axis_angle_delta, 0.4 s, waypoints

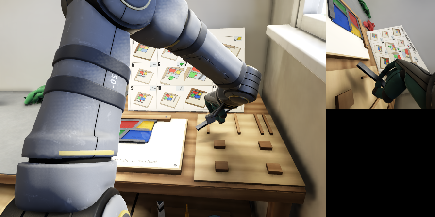R 555 -160 930, 33 -12 -94, 84 49 23, 3, tips 15 27 90, 16 47 91, 5 37 54. Base. Camera -72 -123 1269, 88 16 -44, 14 -99 -7

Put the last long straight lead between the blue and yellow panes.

position: 0.0 3.8 1.4; rotation: -0.35 -0.04 0.94 32.1; gripper: 0.0; thumb: 0.0 0.3 -0.1; index: 0.1 -0.4 -0.2
base: 0.0 0.0 0.0
